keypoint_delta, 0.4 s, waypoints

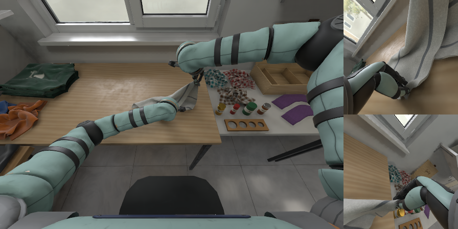R 119 358 450, 6 100 7, 64 -9 76, 0, tips 5 32 104, 18 37 103, 4 46 107. L -57 516 363, -1 100 3, 50 3 -87, 3, tips 13 -26 105, 18 -40 105, 3 -42 105. Base. Head 0 49. Camera 1381, 0 82 58, 100 0 0

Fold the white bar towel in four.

R500500500t513541475i496479486m500484491 L499503502497499504501500497t505458477i496526483m502515492 B500500500 E499500
